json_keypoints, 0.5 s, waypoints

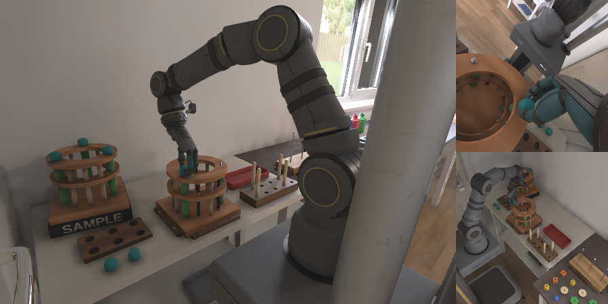R 415 95 173, 21 -1 -98, -98 2 -21, 20, tips 13 22 104, 20 54 105, 5 56 105. Base. Camera -122 392 442, 73 -59 -34, -62 -78 3
{"arm": {"points": [389.3, 96.2, 290.1, 434.6, 94.8, 177.2, 395.5, 95.7, 168.6], "thumb": [12.7, 22.5, 104.1], "index": [19.9, 54.2, 104.6], "middle": [4.9, 56.0, 105.2]}, "base": [0.0, 0.0, 0.000]}

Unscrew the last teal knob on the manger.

{"arm": {"points": [389.5, 98.0, 290.3, 436.0, 95.8, 177.7, 394.1, 97.7, 168.5], "thumb": [12.9, 20.3, 104.2], "index": [20.1, 55.3, 104.9], "middle": [4.9, 58.0, 105.3]}, "base": [-0.1, 0.0, 0.000]}
